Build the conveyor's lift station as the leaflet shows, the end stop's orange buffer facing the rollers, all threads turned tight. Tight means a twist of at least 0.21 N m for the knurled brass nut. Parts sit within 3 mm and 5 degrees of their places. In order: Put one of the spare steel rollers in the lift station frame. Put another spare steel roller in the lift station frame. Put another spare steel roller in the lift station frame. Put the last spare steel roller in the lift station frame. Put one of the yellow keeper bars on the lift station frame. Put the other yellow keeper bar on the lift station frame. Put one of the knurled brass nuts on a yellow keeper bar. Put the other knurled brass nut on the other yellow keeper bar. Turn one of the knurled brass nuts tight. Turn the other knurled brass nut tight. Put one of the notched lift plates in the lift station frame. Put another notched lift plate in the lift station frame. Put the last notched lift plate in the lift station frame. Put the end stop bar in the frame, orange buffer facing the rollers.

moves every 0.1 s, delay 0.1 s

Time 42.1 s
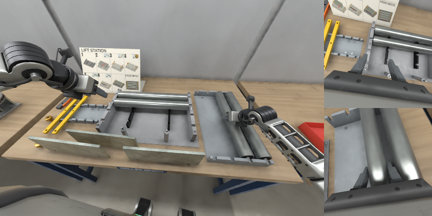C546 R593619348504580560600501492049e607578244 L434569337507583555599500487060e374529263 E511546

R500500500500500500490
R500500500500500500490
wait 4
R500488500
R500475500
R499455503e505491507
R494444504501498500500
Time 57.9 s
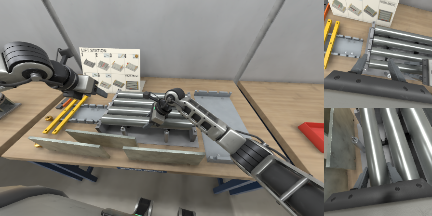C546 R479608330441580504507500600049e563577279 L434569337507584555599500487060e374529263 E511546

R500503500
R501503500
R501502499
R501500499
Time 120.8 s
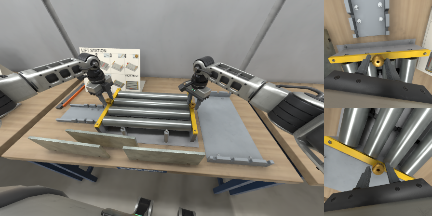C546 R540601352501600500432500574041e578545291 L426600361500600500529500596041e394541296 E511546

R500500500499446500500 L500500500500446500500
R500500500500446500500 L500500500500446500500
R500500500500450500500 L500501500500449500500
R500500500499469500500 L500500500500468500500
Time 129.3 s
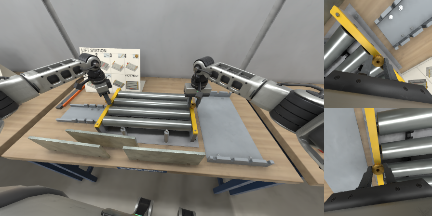C546 R540601352500600500400500507031e578544291 L426601361500600500454500589031e394543296 E511546

R500500500500554500500 L500500500500554500500e499495500
R501501500501554500500 L500500500500554500500
R501501500501554500500e499508499 L500500500500554500500
R501501500500554500500 L500500501500554500500
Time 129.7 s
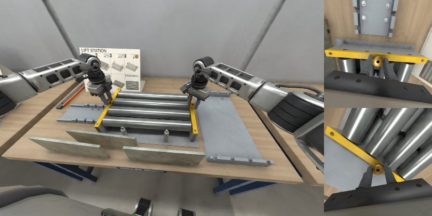C546 R540601352500600500435500576031e578545291 L426601361500600500531500595031e394542296 E511546

R501501500500554500500 L500500501500554500500
R500501500500554500500 L500500501500554500500
R500501500501554500500 L500500501500554500500
R500501500501554500500 L500500501500554500500
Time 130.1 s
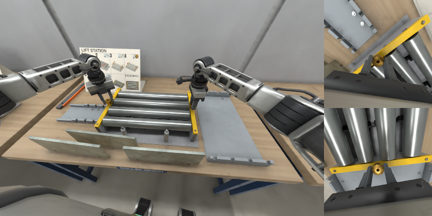C546 R540601352500600499509501600031e577548291 L426601361500600500590500544031e394541296 E511546

R501501500501554500500 L500500501500554500500
R500501500500554500500 L500500501500554500500
R500501500500554500500 L501500501500554500500
R500501500500554500500 L501500501500554500500
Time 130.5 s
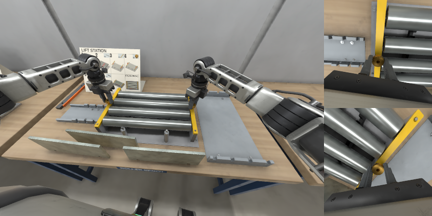C546 R540601352499600500577501563031e577549291 L426601361500600500594500466031e394541296 E511546

R500501500500554500500e498508498 L501500501500554500500
R500501500500554499500 L501500501500554500500e501496502
R500501500500554499500 L501500501500554500500
R500501500501554499500 L501500501500555500500
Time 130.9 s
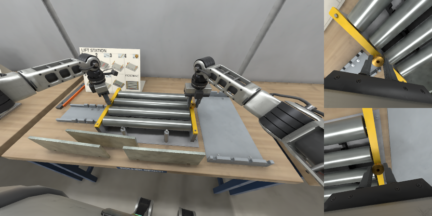C546 R540601352499600500600501499031e576552290 L426601361500600500551500414031e394540297 E511546

R500501500501554499500 L501500501500555500500
R500501500500554500500 L501500500500554500500
R500501500500554500500e495509498 L501500500500554500500
R500501500500554500500 L501500500500554500500
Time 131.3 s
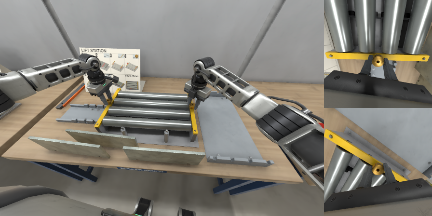C546 R540601352500600500561500421031e575554290 L425601361500600500464500407031e394540297 E511546

R500501500500554500500 L501500500500554500500
R500501500500554500500 L501500500500554500500
R500501500501554500500 L501500500500554500500
R500501500501554500500 L501500500500554500500
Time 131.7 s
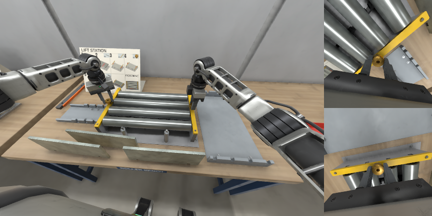C546 R540601352500600500496500400031e573557289 L426601361500600500412500452031e394540297 E511546

R500501500501551500510 L501500500500551500511
R500501500500532500500 L501500500500532500500
L500500500500512500500
R500499500501502500500
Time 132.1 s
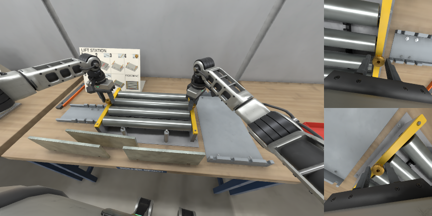C546 R540602352500600500434500425041e571559289 L426601361500600500402500518042e394539297 E511546

hold
R500500500
hold
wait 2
R500500500500477500500 L500500500500477500500e499497499
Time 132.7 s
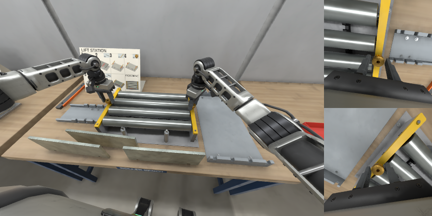C546 R540601352500600501433500425041e571560288 L426601361500600500402500518042e394539297 E511546

R500500500499455500500 L500500500500455500500
R500499501499446500500 L500500500500446500500
R500500500500446500500 L500501500500446500500
R500500500500445500500e504496500 L500501500500446500500
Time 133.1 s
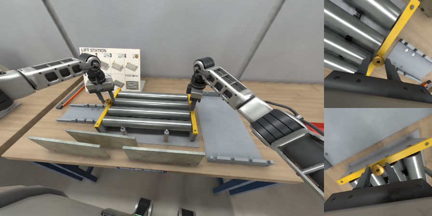C546 R540601352500600500480500402041e572557289 L426601361500600500406500467042e394539297 E511546

R500500500500445500500 L500500500500446500500
R500500500500445500500 L500500500500445500500
R500500500500446500500 L500500500500445500500
R500499500500446500500 L500500499500446500500
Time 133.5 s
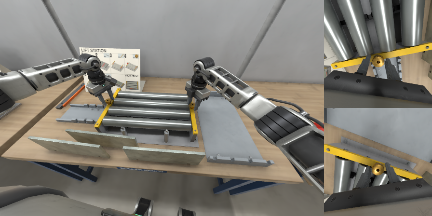C546 R540601352500600500557500418041e574555289 L426601361500600500459500409042e394540297 E511546

R500500500499445500500 L500500499500446500500
R500500500499445500500 L500500500500445500500
R500500500500446500500 L500500501500445500500e500498500
R501500500500446500500 L500500500500446500500
